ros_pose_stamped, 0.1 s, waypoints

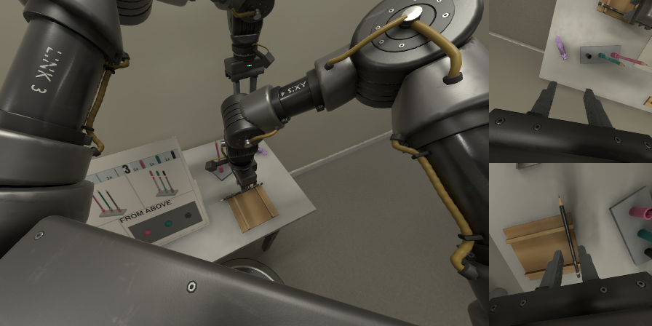R 398 98 66, 0 0 -100, 77 64 0, 26. L 623 144 255, -1 -1 -100, -71 70 0, 46. Base. Head 14 52. Camera 123 19 550, 60 15 -78, 25 -97 0
right_pose: {position: {x: 0.3976, y: 0.0983, z: 0.0659}, orientation: {x: 0.424, y: 0.906, z: 0.000, w: 0.001}}
right_gripper: {position: 0.0256}
left_pose: {position: {x: 0.6232, y: 0.1439, z: 0.2548}, orientation: {x: 0.385, y: -0.923, z: 0.005, w: 0.006}}
left_gripper: {position: 0.0464}
base: {forward: 0.0000, left: 0.0000, turn_left: 0.000}
head: {pan: 0.250, tilt: 0.901}

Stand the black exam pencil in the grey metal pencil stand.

right_pose: {position: {x: 0.3975, y: 0.0982, z: 0.0345}, orientation: {x: 0.431, y: 0.902, z: 0.001, w: -0.002}}
left_pose: {position: {x: 0.6227, y: 0.1446, z: 0.2548}, orientation: {x: 0.385, y: -0.923, z: 0.005, w: 0.007}}
base: {forward: 0.0002, left: 0.0000, turn_left: 0.000}
head: {pan: 0.237, tilt: 0.901}
